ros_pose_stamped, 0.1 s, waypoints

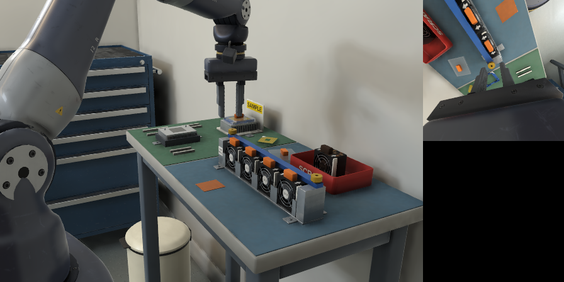R 608 112 132, 0 -1 -100, -84 54 0, 30. Base. Camera -90 -528 382, 67 67 -32, 71 -71 0
pose: {position: {x: 0.6079, y: 0.1124, z: 0.1320}, orientation: {x: 0.481, y: -0.877, z: 0.003, w: 0.002}}
gripper: {position: 0.0303}
base: {forward: 0.0000, left: 0.0000, turn_left: 0.000}

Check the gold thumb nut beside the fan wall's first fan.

pose: {position: {x: 0.5619, y: 0.1027, z: 0.1826}, orientation: {x: 0.629, y: -0.777, z: 0.000, w: 0.004}}
gripper: {position: 0.0503}
base: {forward: 0.0001, left: 0.0000, turn_left: 0.000}
